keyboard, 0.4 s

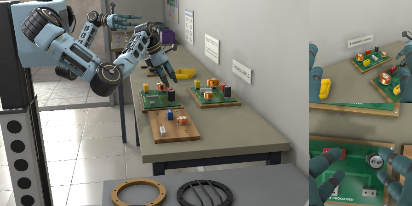R 42 376 1429, 38 92 8, 21 0 -98, 48, tips 19 -32 131, 19 32 131, -19 33 131, -19 -32 131. L -118 171 1786, 88 7 -47, -47 1 -88, 112, tips 19 66 131, 19 -66 131, -19 -66 131, -19 66 131. Base. Camera 483, -1 31 95, 100 5 0

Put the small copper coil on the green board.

R> d17 r1 s90 e3 l1
